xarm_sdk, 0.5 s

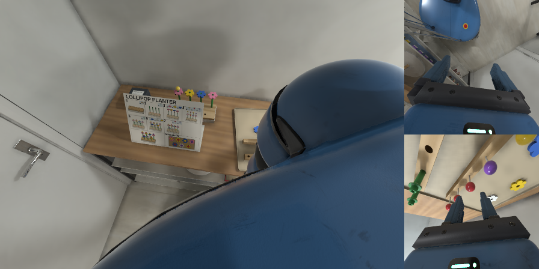R 141 -700 116, 8 -41 -91, 98 20 0, 40. L 137 215 113, 0 0 -100, 0 100 0, 94. Base. Camera 84 -39 864, 41 -29 -87, -58 -82 0
right.set_servo_cartesian([141.0, -699.7, 115.9, -179.9, 25.0, 101.5])
right.set_gripper_position(359)
left.set_servo_cartesian([137.4, 214.7, 113.2, -179.9, -0.1, 179.9])
left.set_gripper_position(850)
base.move(0.0, 0.0, 0.0)

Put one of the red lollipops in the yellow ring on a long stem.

right.set_servo_cartesian([142.5, -699.1, 86.6, -179.9, 25.0, 101.5])
left.set_servo_cartesian([137.5, 214.8, 113.2, -179.9, -0.1, 179.9])
base.move(0.0, -0.1, 0.0)
